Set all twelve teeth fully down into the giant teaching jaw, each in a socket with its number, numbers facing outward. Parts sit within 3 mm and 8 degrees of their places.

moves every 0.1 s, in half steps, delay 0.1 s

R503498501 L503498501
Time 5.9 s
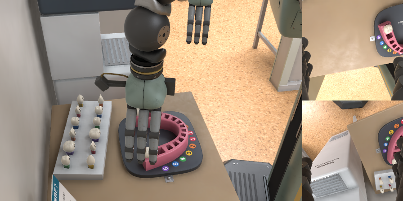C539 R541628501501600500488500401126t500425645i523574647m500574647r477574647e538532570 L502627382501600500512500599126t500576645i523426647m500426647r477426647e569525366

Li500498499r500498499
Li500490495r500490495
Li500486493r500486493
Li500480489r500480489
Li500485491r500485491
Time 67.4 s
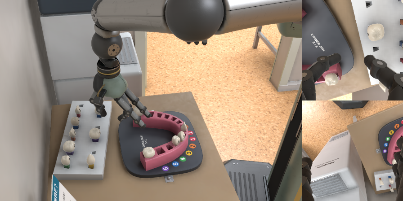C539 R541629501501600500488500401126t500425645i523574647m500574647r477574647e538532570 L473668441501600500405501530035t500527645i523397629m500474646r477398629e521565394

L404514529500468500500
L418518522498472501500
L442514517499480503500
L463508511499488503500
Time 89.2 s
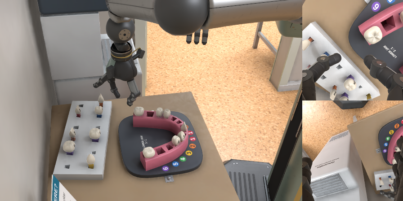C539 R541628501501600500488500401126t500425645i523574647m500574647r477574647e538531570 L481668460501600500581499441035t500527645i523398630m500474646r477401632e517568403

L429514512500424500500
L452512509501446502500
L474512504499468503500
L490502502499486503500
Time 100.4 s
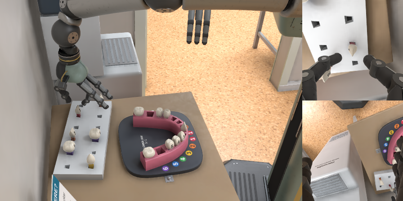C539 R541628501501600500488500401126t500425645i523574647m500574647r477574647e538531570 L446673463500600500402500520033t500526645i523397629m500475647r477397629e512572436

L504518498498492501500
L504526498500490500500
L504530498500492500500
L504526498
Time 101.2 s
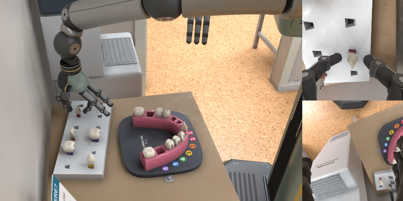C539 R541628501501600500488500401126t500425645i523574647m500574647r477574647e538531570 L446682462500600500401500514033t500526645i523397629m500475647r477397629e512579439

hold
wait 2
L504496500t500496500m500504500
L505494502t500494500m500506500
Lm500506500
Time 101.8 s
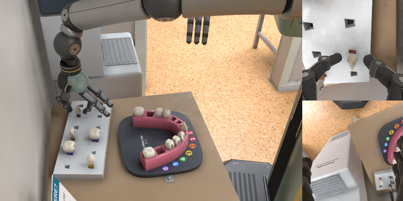C539 R541628501501600500488500401126t500425645i523574647m500574647r477574647e538531570 L446682462500600500401500514032t500526645i523397629m500476647r477397629e512579439

Lt500494500m500506500
Lt500494500m500506500
Lt500494500m500506500
Lt500494500m500506500
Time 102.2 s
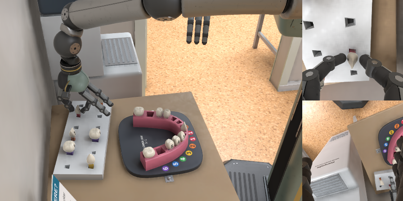C539 R541628501501600500488500401126t500425645i523574647m500574647r477574647e538531570 L446681463500600500401500514018t500519645i523397629m500483647r477397629e512579439

Lt500494500m500506500
Lt500495498i500501501m500509496r500501501
Lt500487493i500506505m500522488r500504503
Lt500479488m500534479r500506505
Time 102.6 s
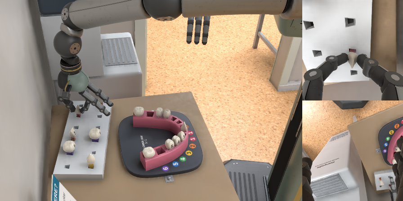C539 R541628501501600500488500401126t500425645i523574647m500574647r477574647e538531570 L446681463500600500401500514011t500515646i523397629m500486648r477398629e512579439

Lt500477487i500506505m500534479r500506505
Lt500477488i500506505r500506505
L504494500i500506505r500506505
L502484499i500507505r500507504
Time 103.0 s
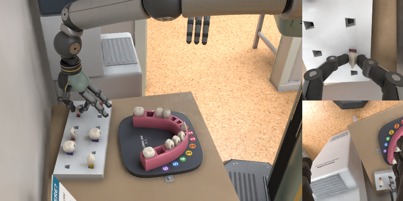C539 R541628501501600500488500401126t500425645i523574647m500574647r477574647e538531570 L446682463500600500401500514008t500514644i523404635m500488646r477404634e512579439

L502466499i500507504r500507504
L506440500i500505503r500507504
L508418499i500506503r500507504
L520418496500498500500i500507504r500506503
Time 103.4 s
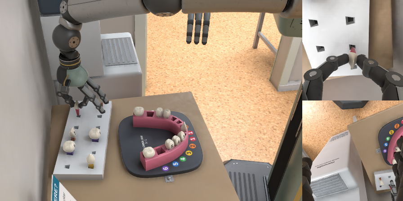C539 R541628501501600500488500401126t500425645i523574647m500574647r477574647e538531570 L446674463500600500401500514008t500514644i523412640m500488646r477412640e512574436

L538434493500494500500r500506503
L563462485500490500500i500505503r500505503
L588482482502486499500
L609492477502484499500
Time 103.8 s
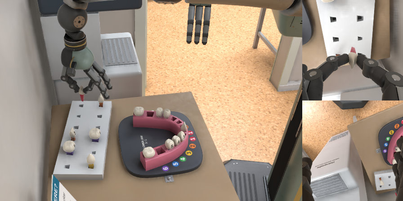C539 R541628501501600500488500401126t500425645i523574647m500574647r477574647e538531570 L454661461500600499400500509008t500514644i523419644m500488646r477419643e513562422

L621496474500482500500
L626498476500480500500e530496419
L626498476501482497500e531498429
L626500476501482497500e533504433
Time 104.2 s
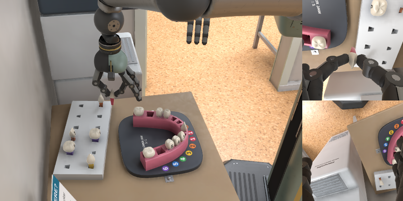C539 R541628500501600500488500401126t500425645i523574647m500574647r477574647e538531570 L479660455499600500400499495008t500514644i523421645m500488646r477421645e519560400

L628502474501480497500e534508436
L626500475499480498500e531508449
L624502475499482498500e529510456
L612504478501484497500e527508465
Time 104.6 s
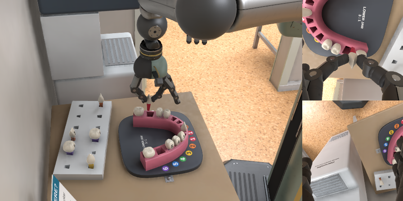C539 R541628501501600500488500401126t500425645i523574647m500574647r477574647e538531570 L507660449499600500402499480008t500514644i523421645m500488646r477421645e527561385

L596506482501486497500e522514474
L569506489499490498500e511514485
L543506493499494498500e505504491
L521502498499496498500e501498497
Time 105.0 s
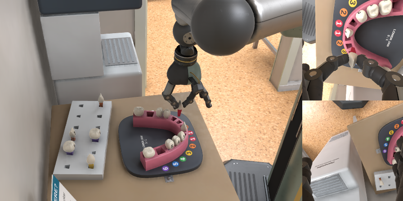C539 R541628501501600500488500401126t500425645i523574647m500574647r477574647e538532570 L527662445499600500405499470008t500514644i523421645m500488646r477421645e532564378

Le499502503
hold
hold
L501506502500496500500
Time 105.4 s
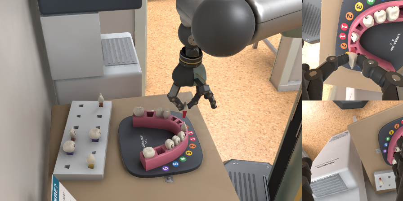C539 R541629501501600500488500401126t500425645i523574647m500574647r477574647e538532570 L529662445500600500405500468008t500514644i523421645m500488646r477421645e533564378

L499520503499490498500
L499532503
L501538502
L503540501
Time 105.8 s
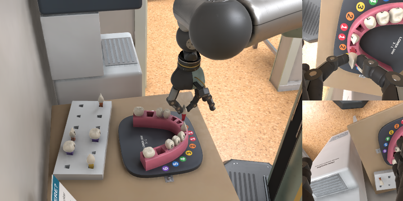C539 R541628501501600500488500401126t500425645i523574647m500574647r477574647e538532570 L529666445501600499407501464008t500514644i523421645m500488646r477421645e532566379

L503536501
L503532501
L503526501
L503524501
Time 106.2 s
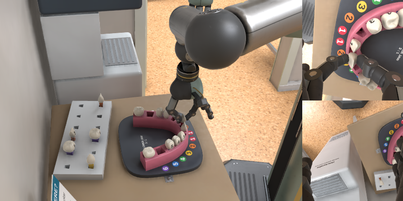C539 R541628501501600500488500401126t500425645i523574647m500574647r477574647e538532570 L529675445501600499406501465008t500514644i523421645m500488646r477421645e531572380

L503520501
L502514499
L502510499
hold
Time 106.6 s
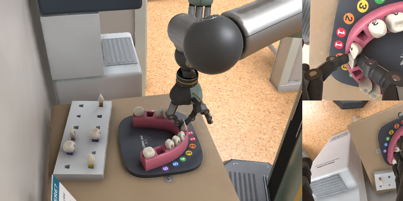C539 R541628501501600500488500401126t500425645i523574647m500574647r477574647e538532570 L529679445501600500406501465008t500514644i523421645m500488646r477421645e530574380

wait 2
L502504499t500483492m500527486r500501500
L503502501t500494498m500510497
L503500501t500501500m500501500r500499500
L504498498m500499500r500499500
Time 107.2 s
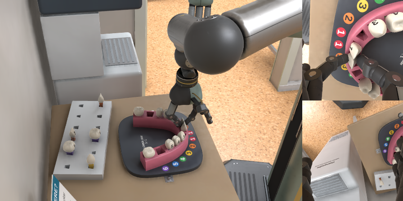C539 R541629501501600500488500401126t500425645i523574647m500574647r477574647e538532570 L529679445501600500406501465010t500514644i523421645m500487647r477422645e530574380

Lt500501500
L503496501
L503484501t500503500m500498500e498484505
L500470500t500507500i500492496m500493500r500492496
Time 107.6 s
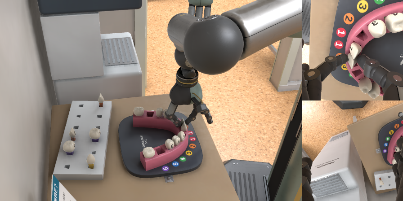C539 R541628501501600500488500401126t500425645i523574647m500574647r477574647e538532570 L529678445501600499406501465013t500516644i523421645m500485647r477421645e530574380

L488456498t500511500i500487493m500489500r500486492
L472450494498504501500t500513500i500488493m500488500r500483489
L443464487498508501500t500509500i500486490m500491500r500485489
L416484478500510500500r500489492
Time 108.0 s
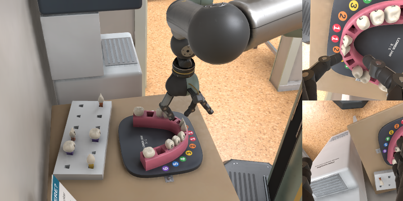C539 R541628501501600500488500401126t500425645i523574647m500574647r477574647e538532570 L524669443501600499406500467034t500527645i523408638m500475647r477407637e531568379

L394494472500512500500i500492493
L384498470500514500500i500496496r500497497e491488510
L379498469501516502500i500496496r500499499
L379496469499516503500r500499499
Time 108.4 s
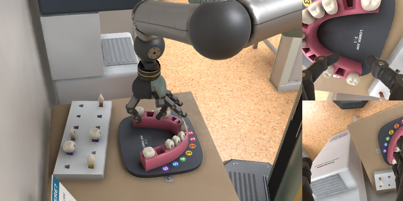C539 R541628500501600500488500401126t500425645i523574647m500574647r477574647e538532570 L500668437501600500403501476041t500530645i523402633m500471647r477399630e531566379

L381498469499516503500i500496496
L379498469499516503500
L379502467499516503500e461498563
L383508468499516503500
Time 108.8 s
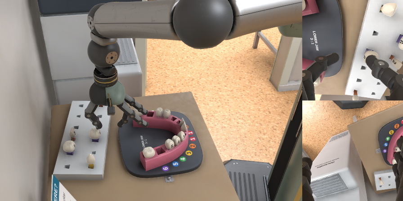C539 R541628501501600500488500401126t500425645i523574647m500574647r477574647e538531570 L472668430501600500401501488041t500530645i523402634m500471647r477398629e526565386

L394512472499514503500
L408518475501512502500i500496496
L437516483499508503500
L464508491499504503500
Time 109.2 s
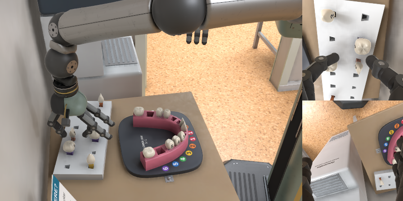C539 R541628501501600500488500401126t500425645i523574647m500574647r477574647e538532570 L450672423501600501400501498041t500530645i523403634m500471647r477398629e517569403

L485500495
Li500496497
hold
hold
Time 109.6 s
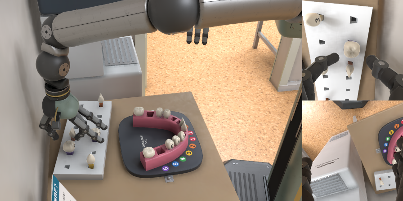C539 R541628501501600500488500401126t500425645i523574647m500574647r477574647e538532570 L447672422500600500400500499041t500530645i523402633m500471647r477398629e515571409

L503510503i500496496
L506520504
L506528504i500496497
L505530502i500498498
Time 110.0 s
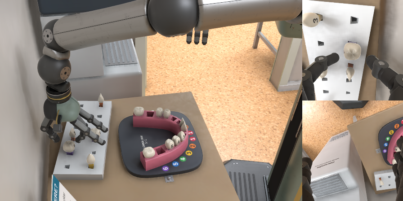C539 R541628501501600500488500401126t500425645i523574647m500574647r477574647e538532570 L447676423500600500400500499041t500530645i523401632m500471647r477398629e515573409

L504526500i500496497
L503516501i500498498
L505508502i500499499
L505502502
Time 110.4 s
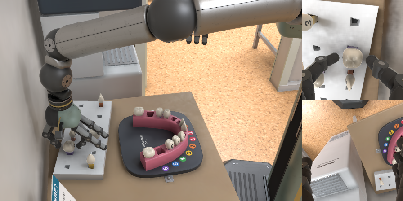C539 R541628501501600500488500401126t500425645i523574647m500574647r477574647e538532570 L447681423500600500400500499041t500530645i523398630m500471647r477398629e515577411

Li500498498
L503498501
hold
hold
Lt500499500i500498498m500502500
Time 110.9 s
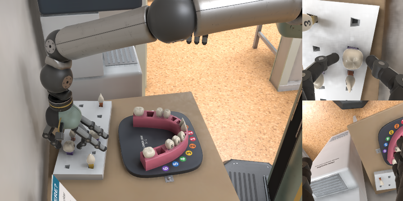C539 R541628501501600500488500401126t500425645i523574647m500574647r477574647e538532570 L447682423500600500400500499041t500530645i523399631m500471647r477398629e515577411

Lt500496500m500505500
Lm500505500
Lt500496500m500505500
Lt500496500m500505500
Lt500496500m500505500
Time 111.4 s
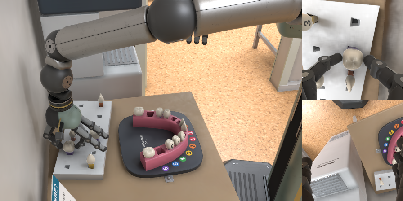C539 R541628501501600500488500401126t500425645i523574647m500574647r477574647e538532570 L447681423500600500400500499032t500526645i523400632m500477647r477398629e515577411

Lt500496500m500505500
Lt500496499i500498498m500507498
L503498501t500487496i500501500m500521492r500505504
Lt500479492i500503503m500533484r500506505
Lt500477490i500505504m500534482r500506505
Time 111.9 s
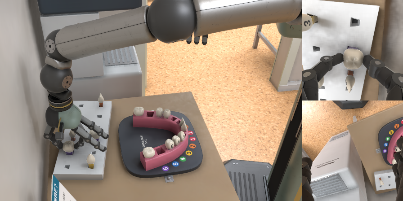C539 R541628501501600500488500401126t500425645i523574647m500574647r477574647e538532570 L447681423500600500400500499027t500524645i523401633m500480647r477398630e515577411

Lt500476490i500505504m500535482r500506505
Li500505504r500506505
Li500505503r500507505
Lr500507504
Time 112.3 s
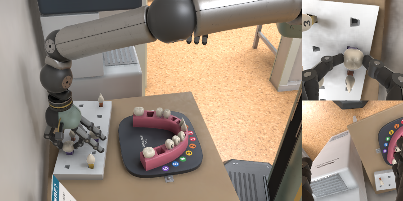C539 R541628501501600500488500401126t500425645i523574647m500574647r477574647e538532570 L447681423500600500400500499025t500523644i523407637m500481646r477406636e515577411

Li500503502r500505503
Li500506503r500506503
Lr500507504
hold
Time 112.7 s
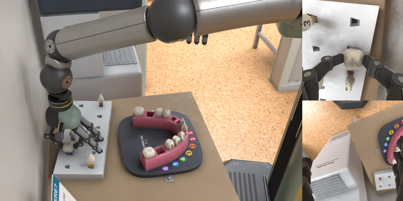C539 R541628501501600500488500401126t500425645i523574647m500574647r477574647e538532570 L447681423500600500400500499025t500523644i523412641m500481646r477413641e515577411

Li500505502r500505503
L503494501i500505502
L503482501
L504466500
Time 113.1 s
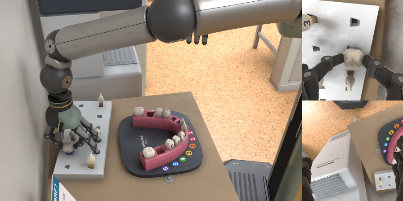C539 R541628501501600500488500401126t500425645i523574647m500574647r477574647e538532570 L447681423500600500400500499025t500523644i523419644m500481646r477420645e515577411

L504440500
L508418503500498500500
L517418510500490500500
L532434519500480500500
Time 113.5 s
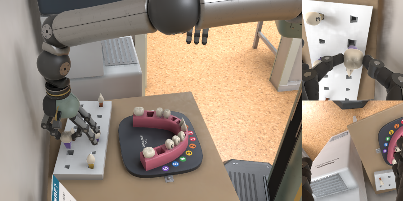C539 R541628501501600500488500401126t500425645i523574647m500574647r477574647e538532570 L447670423500600500400500499025t500523644i523421644m500481646r477421645e516569407

L554460532499464498500
L575482545499448498500e519490456
L592492555500434500500e520494455
L601496562502428499500e518492465
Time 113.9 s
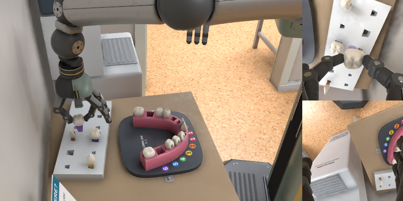C539 R541628501501600500488500401126t500425645i523574647m500574647r477574647e538531570 L458660429500600500404500472025t500523644i523421644m500481646r477421645e520563397

L604498564502426499500e512494478
L606498565502424499500e508492488
L606500565502426499500e503498497
L604502565501426497500e497492508
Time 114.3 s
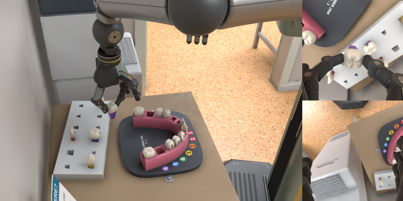C539 R541628501501600500488500401126t500425645i523574647m500574647r477574647e538531570 L480660443499600500433499426025t500523644i523421644m500481646r477421645e524561390

L595504558503432497500e492494518
L581506549501442497500e490504517
L557504533502458499500e493510509
L534504521502474499500
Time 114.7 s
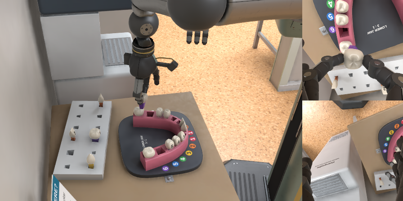C539 R541628501501600500488500401126t500425645i523574647m500574647r477574647e538531570 L500661455500600499477499403025t500523644i523421644m500481646r477421645e523561392

L517502510
hold
hold
hold
L503498501500498500500
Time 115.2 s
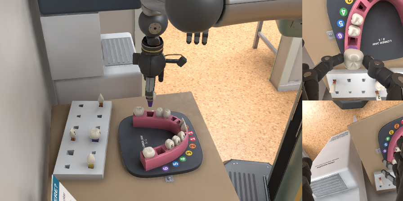C539 R541628501501600500488500401126t500425645i523574647m500574647r477574647e538531570 L504662458500600500489500401025t500523644i523421644m500481646r477421645e522562393

L503502501
L503512501498496501500
L503524501496496502500
L503536501
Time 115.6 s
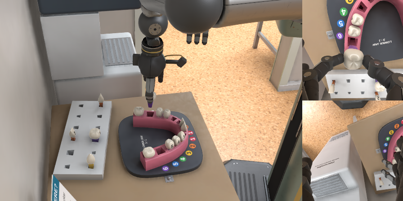C539 R541628501501600500488500401126t500425645i523574647m500574647r477574647e538531570 L504663458500600500490500400025t500523644i523421644m500481646r477421645e522562394

L503540501
L503538501
L503532501
L503528501
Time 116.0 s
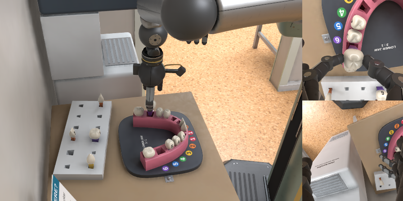C539 R541628501501600500488500401126t500425645i523574647m500574647r477574647e538531570 L504672458500600498491498400025t500523644i523421644m500481646r477421645e521567395

L501522502
L503520501
L502518499
L502514499
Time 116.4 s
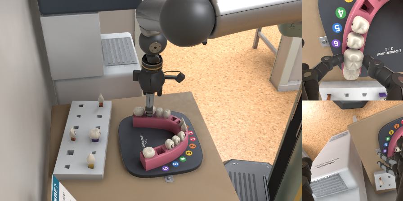C539 R541628501501600500488500401126t500425645i523574647m500574647r477574647e538531570 L504677458499600498491498400025t500523644i523421644m500481646r477421645e520571396

L502510499
hold
hold
hold
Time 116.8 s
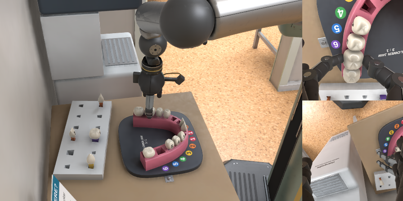C539 R541628501501600500488500401126t500425645i523574647m500574647r477574647e538532570 L504678458499600499491498400025t500523644i523421644m500481646r477421645e520572397

L504504498t500488496m500518493
L504502498t500501500m500501500
L504500498m500499500
L504498498
Lt500501500
